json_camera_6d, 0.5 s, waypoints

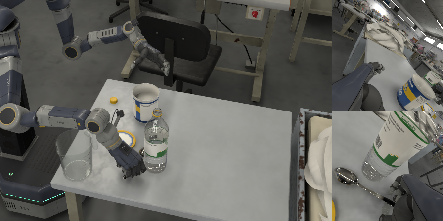R -125 213 1551, -7 74 67, 91 33 -26, 14, tips 17 27 106, 17 67 108, 7 43 75, -10 41 66, -21 39 59. L -71 -170 1846, -15 85 -50, -99 -13 8, 96, tips 15 25 115, 21 -119 116, 4 -119 117, -13 -120 113, -28 -115 94. Camera 1209, 4 -74 -67
{"right": {"position": [-0.125, 0.213, 1.551], "rotation": [0.413, -0.593, 0.691, 0.908, 0.326, -0.264], "gripper": 0.014, "thumb": [0.017, 0.027, 0.106], "index": [0.017, 0.067, 0.108], "middle": [0.007, 0.043, 0.075], "ring": [-0.010, 0.041, 0.066], "little": [-0.021, 0.039, 0.059]}, "left": {"position": [-0.071, -0.170, 1.846], "rotation": [-0.004, -0.503, -0.864, -0.989, -0.127, 0.078], "gripper": 0.096, "thumb": [0.015, 0.025, 0.115], "index": [0.021, -0.119, 0.116], "middle": [0.004, -0.119, 0.117], "ring": [-0.013, -0.120, 0.113], "little": [-0.028, -0.115, 0.094]}}

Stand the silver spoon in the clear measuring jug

{"right": {"position": [-0.126, 0.217, 1.555], "rotation": [0.413, -0.594, 0.691, 0.908, 0.326, -0.263], "gripper": 0.010, "thumb": [0.017, 0.030, 0.106], "index": [0.017, 0.063, 0.108], "middle": [0.007, 0.043, 0.075], "ring": [-0.010, 0.041, 0.066], "little": [-0.021, 0.040, 0.059]}, "left": {"position": [-0.071, -0.169, 1.846], "rotation": [-0.003, -0.504, -0.864, -0.989, -0.128, 0.078], "gripper": 0.096, "thumb": [0.015, 0.026, 0.115], "index": [0.021, -0.119, 0.116], "middle": [0.004, -0.119, 0.117], "ring": [-0.013, -0.120, 0.113], "little": [-0.028, -0.117, 0.094]}}
